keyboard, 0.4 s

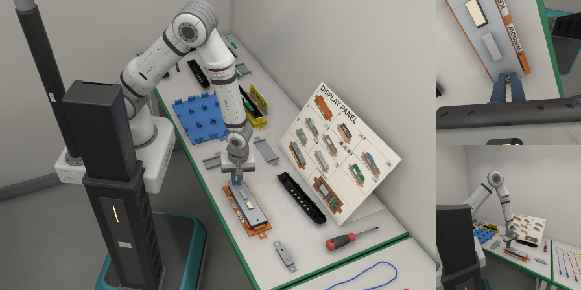R 66 1075 903, -1 100 0, -100 -1 -8, 8. Base. Camera 1127, 0 70 71, 100 0 0

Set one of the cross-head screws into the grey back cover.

> d1 f2 q34 x8
